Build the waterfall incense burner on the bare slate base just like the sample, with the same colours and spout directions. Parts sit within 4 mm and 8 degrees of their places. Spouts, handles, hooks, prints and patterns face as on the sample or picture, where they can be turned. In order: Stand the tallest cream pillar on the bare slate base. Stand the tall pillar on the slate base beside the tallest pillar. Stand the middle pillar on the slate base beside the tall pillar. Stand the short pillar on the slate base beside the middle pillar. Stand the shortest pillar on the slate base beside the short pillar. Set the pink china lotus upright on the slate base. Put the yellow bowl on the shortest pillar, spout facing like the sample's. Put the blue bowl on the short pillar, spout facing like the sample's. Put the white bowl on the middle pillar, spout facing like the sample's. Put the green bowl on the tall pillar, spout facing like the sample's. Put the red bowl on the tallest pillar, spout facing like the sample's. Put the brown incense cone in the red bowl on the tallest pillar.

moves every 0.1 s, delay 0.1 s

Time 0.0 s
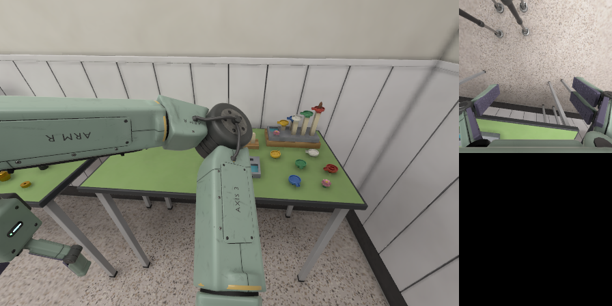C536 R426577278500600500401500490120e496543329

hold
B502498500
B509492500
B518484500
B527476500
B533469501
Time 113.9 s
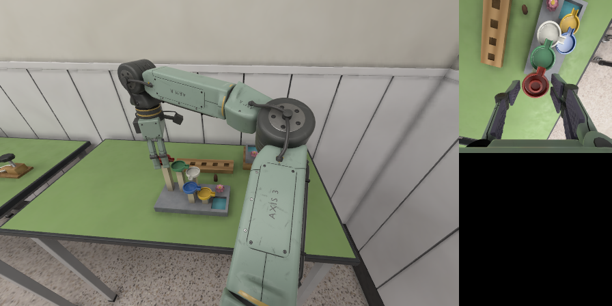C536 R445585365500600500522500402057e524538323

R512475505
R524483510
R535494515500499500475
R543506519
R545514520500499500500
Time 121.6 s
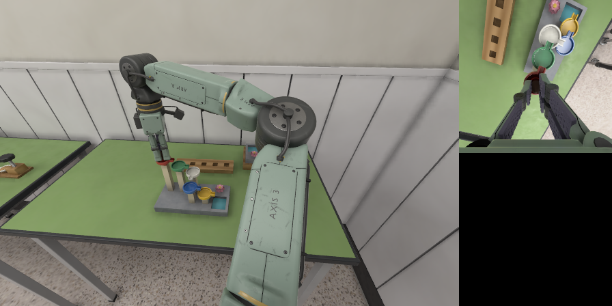C536 R446582366499600498527499404013e524538323

hold
hold
R500501500
hold
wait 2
R500494500
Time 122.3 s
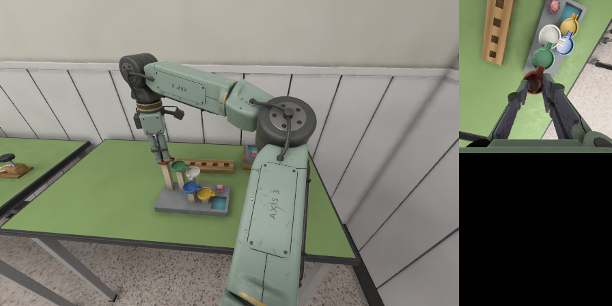C536 R446582366499600498527499404027e524538323

R500487500
R500478500
R502473501
R511472505
R523475509
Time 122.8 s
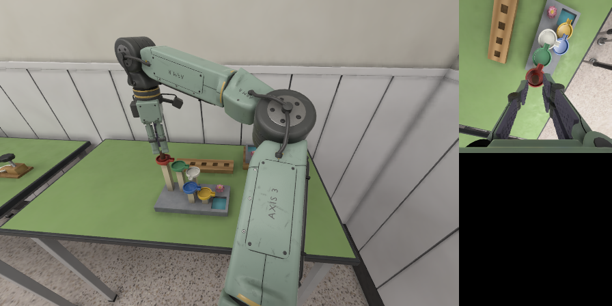C536 R446573366499600498527499404027e522534321

R535480515
R542487519e518502495
R547492521
R545496519
R538497516
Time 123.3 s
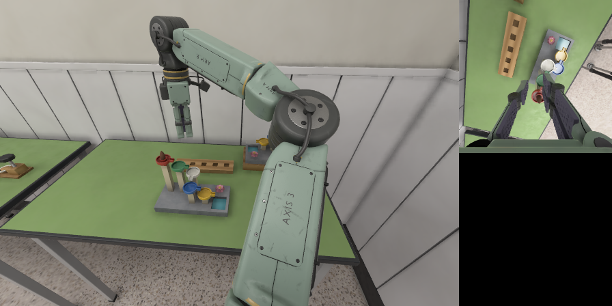C536 R467565375498600498527499404027e529533318

R529499513
R521500509
R517500507
R509500504
R503500502
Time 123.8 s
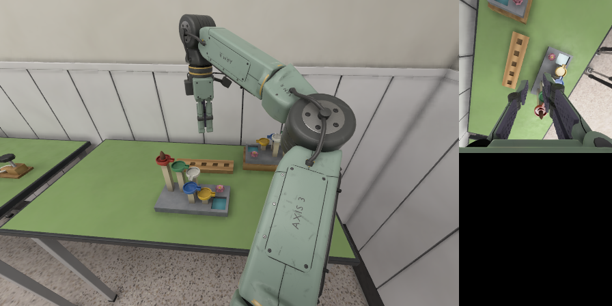C536 R480564380498600498527499404027e534534316

hold
hold
hold
hold
hold
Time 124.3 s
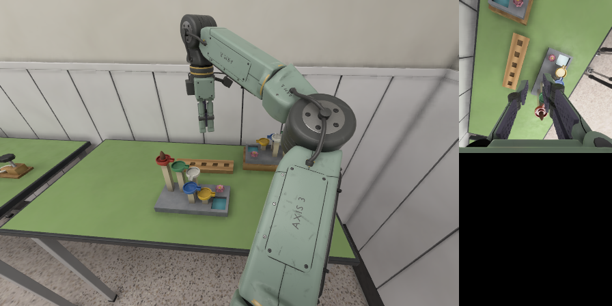C536 R480564381499600498527499404027e534534316

hold
hold
hold
hold
hold
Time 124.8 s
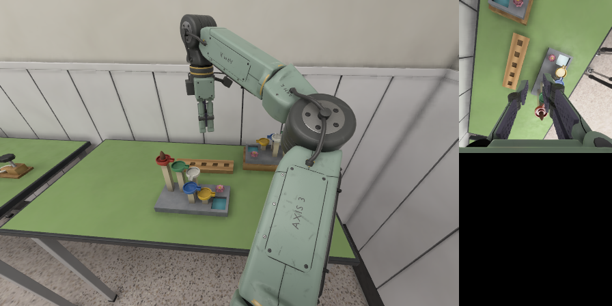C536 R480564381499600498527499404027e534534316

done
